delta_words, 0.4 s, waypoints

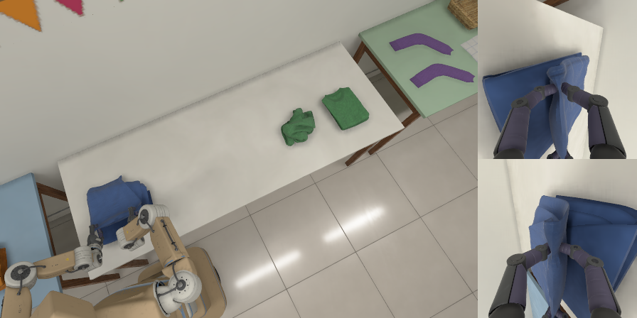R -561 1431 220, -32 67 67, 29 74 -60, 3, tips 0 -11 144, 0 8 143. L -738 1432 135, -33 67 67, -29 -75 60, 3, tips 0 12 145, 0 -7 143. Base. Camera 1512, -2 94 33, 100 2 0

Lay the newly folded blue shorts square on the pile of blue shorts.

R right 10 down 14 near 22 tipaway 1 tipleft 1 close 3t500520489i500473484 L right 11 down 14 near 21 tipaway 1 tipleft 1 close 3t500480489i500525485 B500500500
